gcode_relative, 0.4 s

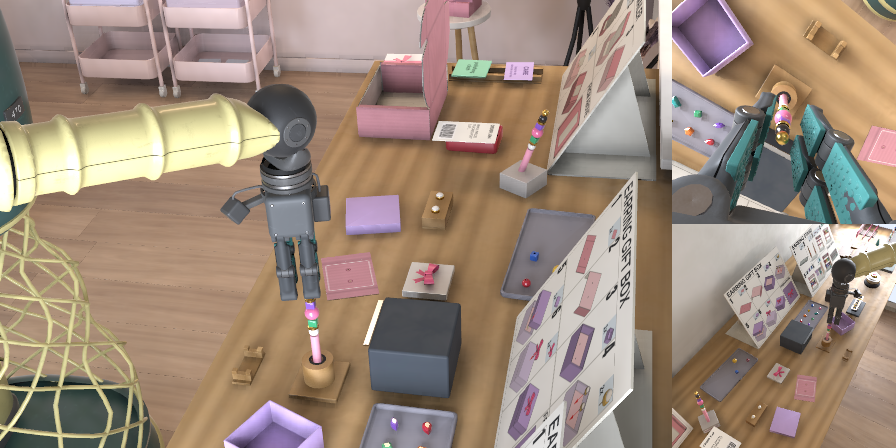R 749 -326 183, 0 -1 -100, -21 98 -1, 25. Camera 1055 -1343 945, -20 82 -54, 98 19 -8

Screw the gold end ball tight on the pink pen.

G91 G1 X0.0 Y-0.1 Z0.1 A0.0 B0.0 C3.2 S25.5
